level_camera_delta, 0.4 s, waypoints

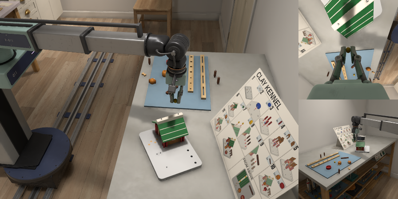R 76 683 782, 0 100 0, -98 0 20, 13. Camera 826, -3 66 75, 100 4 0

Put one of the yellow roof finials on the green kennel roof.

R451475418500498500496
